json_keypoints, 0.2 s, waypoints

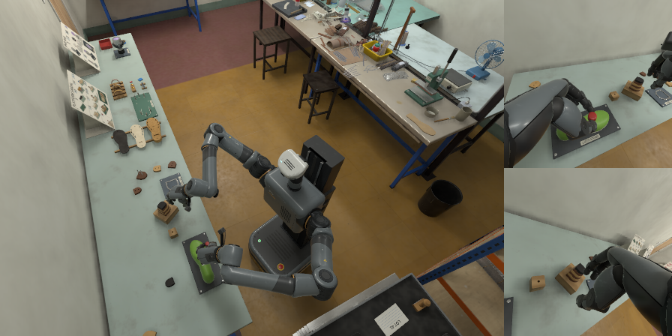R 532 -285 1016, 4 -9 -100, 56 -82 10, 42, tips 16 18 124, 26 76 125, 6 76 125, -13 40 67. L 536 -18 1030, -30 -54 -78, -95 27 17, 5, tips 16 -30 123, 25 -59 125, 6 -44 67, -13 -41 60. Base. Camera 635 426 2168, -36 -46 -81, -79 61 0
{"right": {"points": [527.0, -274.6, 1135.8, 514.7, -259.7, 1013.4, 549.5, -310.4, 1019.4], "thumb": [16.2, 17.6, 123.6], "index": [26.2, 75.9, 124.9], "middle": [5.6, 75.9, 124.5], "ring": [-13.1, 40.0, 66.5]}, "left": {"points": [572.0, 47.7, 1123.8, 524.5, -14.3, 1031.8, 548.1, -21.0, 1027.6], "thumb": [16.2, -29.9, 123.2], "index": [24.6, -58.8, 124.7], "middle": [5.6, -43.8, 67.5], "ring": [-13.3, -41.4, 60.1]}, "base": [0.0, 0.0, 0.000]}

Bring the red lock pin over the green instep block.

{"right": {"points": [521.6, -269.4, 1128.6, 507.1, -258.2, 1006.0, 552.3, -299.7, 1012.5], "thumb": [16.3, 17.5, 123.3], "index": [26.0, 75.6, 124.9], "middle": [5.6, 76.2, 124.6], "ring": [-13.3, 40.1, 66.2]}, "left": {"points": [581.8, 44.0, 1116.6, 536.8, -18.7, 1024.2, 555.7, -24.1, 1020.8], "thumb": [17.3, -35.1, 122.3], "index": [24.5, -54.4, 123.4], "middle": [5.6, -43.9, 67.2], "ring": [-13.5, -41.3, 60.2]}, "base": [0.2, 0.0, 0.000]}
